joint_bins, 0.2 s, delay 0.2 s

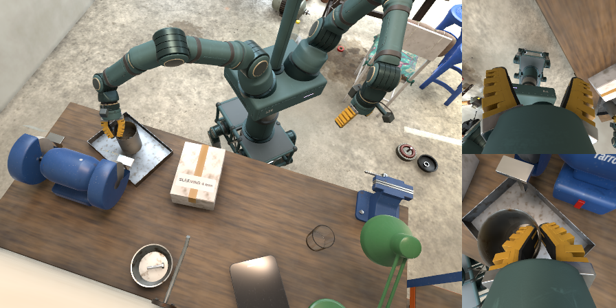R joints 82 35 -34 91 78 70 -141, 46 -745 97, 64 -21 -74, -26 -97 5, 2. L joints -37 25 -3 97 -16 70 42, 464 -30 330, 0 0 -100, 0 -100 0, 77. Torso joints 161. Camera 748 -719 1124, -38 29 -88, 47 88 9

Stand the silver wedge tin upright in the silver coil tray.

128 128 128 128 128 128 128 129 128 128 128 128 128 128 128 101 128
